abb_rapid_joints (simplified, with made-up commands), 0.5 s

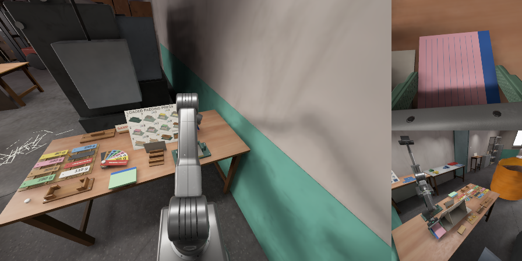R joints 3 72 49 29 22 141, 856 -62 41, 62 15 -77, 22 -97 -1, 105. Torso joints 531. Base. Camera -82 -9 763, 76 -7 -64, -10 -100 0
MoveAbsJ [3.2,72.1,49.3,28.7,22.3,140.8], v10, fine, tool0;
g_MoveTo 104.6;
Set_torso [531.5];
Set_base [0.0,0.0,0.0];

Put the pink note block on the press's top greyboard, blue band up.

MoveAbsJ [4.4,66.6,52.5,23.0,25.6,136.1], v150, fine, tool0;
g_MoveTo 96.9;
